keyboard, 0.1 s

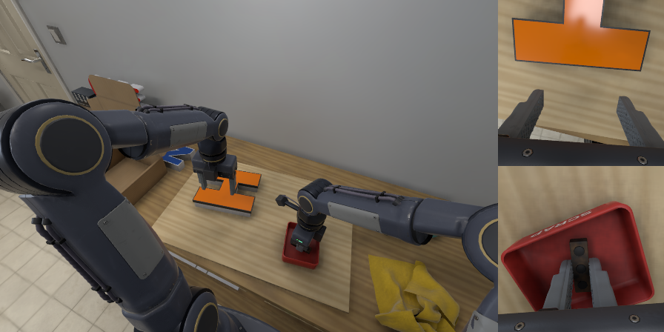R 158 634 327, 0 100 0, 53 0 84, 17. L -91 510 442, 0 100 0, 97 0 -23, 78. Base. Camera 666, 0 69 72, 100 0 0

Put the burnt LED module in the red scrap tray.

R> z23
